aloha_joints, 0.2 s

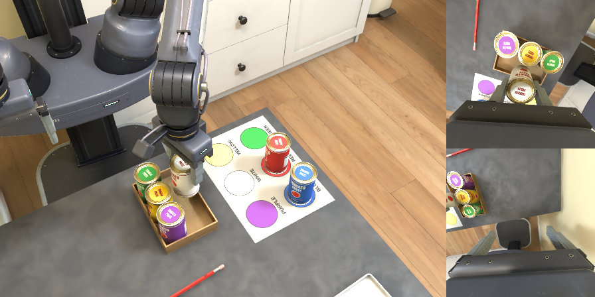R joints -30 20 -11 90 -15 78 23, 443 -134 240, 0 0 -100, 0 -100 0, 110. L joints -4 39 15 84 -31 67 -39, 521 132 121, 0 -1 -100, -94 -35 0, 52. Torso joints 442. Camera 1048 -17 874, -57 24 -79, 41 91 -1
[-0.067, 0.673, 0.256, 1.474, -0.538, 1.165, -0.682, 0.48, -0.521, 0.352, -0.195, 1.569, -0.270, 1.353, 0.410, 1.00, 0.442]

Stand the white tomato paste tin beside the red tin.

[0.003, 0.599, 0.258, 1.459, -0.515, 1.223, -0.787, 0.37, -0.521, 0.353, -0.195, 1.569, -0.270, 1.352, 0.410, 1.00, 0.442]
